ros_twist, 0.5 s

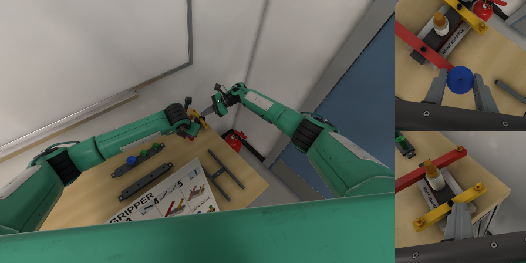R 706 -99 56, -1 79 -61, 100 3 3, 0. L 576 -25 91, 32 -23 -92, -55 -84 2, 38. Base. Camera 120 -7 743, 57 -6 -82, -10 -99 0

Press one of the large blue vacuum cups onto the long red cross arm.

right_twist: {linear: {x: 0.000, y: 0.000, z: 0.000}, angular: {x: 0.00, y: 0.00, z: 0.00}}
right_gripper: {position: 0.000}
left_twist: {linear: {x: 0.002, y: 0.000, z: -0.010}, angular: {x: -0.02, y: -0.02, z: 0.00}}
left_gripper: {position: 0.028}
cmd_vel: {linear: {x: 0.000, y: 0.000}, angular: {z: 0.000}}
